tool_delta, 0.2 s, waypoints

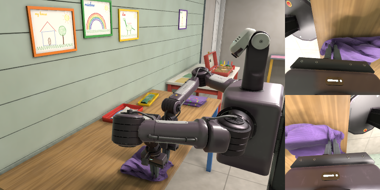R 117 676 1016, -8 99 -13, 86 0 -51, 5. L 61 678 908, 8 99 13, -86 0 51, 7. Base. Camera 1486, 0 31 95, 100 0 0

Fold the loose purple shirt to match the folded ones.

R500497500500500500495 L500502500500500500499 B500500500
